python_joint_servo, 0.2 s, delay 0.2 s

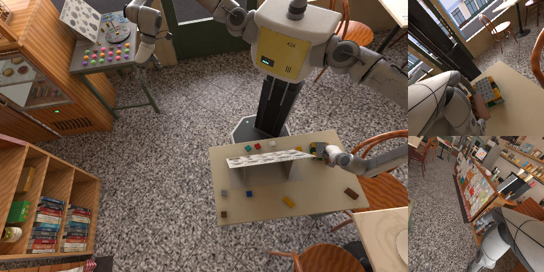R joints 56 113 -48 112 -82 55 -157, 502 -438 555, 0 0 -100, 100 0 0, 104, tips 9 -10 133, 25 112 135, 6 113 135, -11 113 131. L joints 55 86 -124 104 -53 40 31, 224 430 121, 2 1 -100, 75 66 2, 38, tips 13 -14 131, 17 -88 132, 7 -48 68, -11 -46 60. Torso joints 868. Base. Camera 886 225 1268, -32 -34 -88, -58 81 -11
right.servo_j([0.971, 1.964, -0.841, 1.958, -1.427, 0.966, -2.734])
right.gripper.move(0.104)
right.move_thumb(0.009, -0.010, 0.133)
right.move_index(0.025, 0.112, 0.135)
right.move_middle(0.006, 0.113, 0.135)
right.move_ring(-0.011, 0.113, 0.131)
left.servo_j([0.955, 1.503, -2.170, 1.820, -0.930, 0.702, 0.533])
left.gripper.move(0.038)
left.move_thumb(0.013, -0.014, 0.131)
left.move_index(0.017, -0.088, 0.132)
left.move_middle(0.007, -0.048, 0.068)
left.move_ring(-0.011, -0.046, 0.060)
torso.move(0.868)
base.move(0.000, 0.000, 0.000)

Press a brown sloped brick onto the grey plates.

right.servo_j([0.976, 1.961, -0.836, 1.952, -1.424, 0.978, -2.737])
left.servo_j([0.877, 1.521, -2.157, 1.959, -1.218, 0.659, 0.659])
left.gripper.move(0.023)
left.move_thumb(0.014, -0.033, 0.127)
left.move_index(0.018, -0.069, 0.128)
torso.move(0.864)
